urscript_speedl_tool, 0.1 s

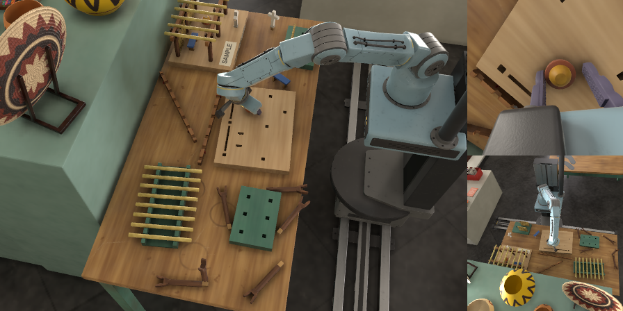R 39 1251 994, 27 91 32, 76 0 -65, 53. Base. Camera 1294, 0 85 53, 100 0 0

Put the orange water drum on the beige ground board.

speedl(in_tool([0.053, -0.004, -0.101, 0.00, -0.06, -0.15]), a=5)
rq_move(66)
set_base([0.000, 0.000, 0.00])
